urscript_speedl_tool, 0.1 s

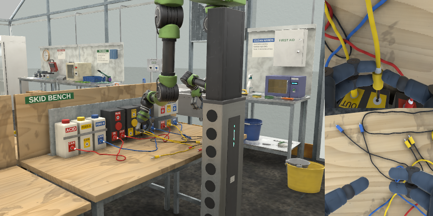R 258 344 2094, 20 97 -17, -65 0 -76, 27, tips 0 -23 129, 12 22 130, -12 21 131. L -118 465 1913, 1 96 26, -67 20 -72, 7, tips 0 12 126, 12 -11 130, -12 -13 130. Base. Camera 546, 0 16 99, 100 0 0

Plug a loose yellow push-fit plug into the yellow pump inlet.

speedl(in_tool([0.000, 0.000, 0.000, 0.00, 0.00, 0.00]), a=5) # right
rq_move(199) # right
set_thumb([0.000, 0.000, 0.000]) # right
set_index([0.000, 0.000, 0.000]) # right
set_middle([0.000, 0.000, 0.000]) # right
speedl(in_tool([-0.095, 0.018, 0.091, 0.02, 0.11, 0.04]), a=5) # left
rq_move(255) # left
set_thumb([0.000, 0.000, 0.000]) # left
set_index([0.000, 0.000, 0.000]) # left
set_middle([0.000, 0.000, 0.000]) # left
set_base([0.000, 0.000, 0.00])
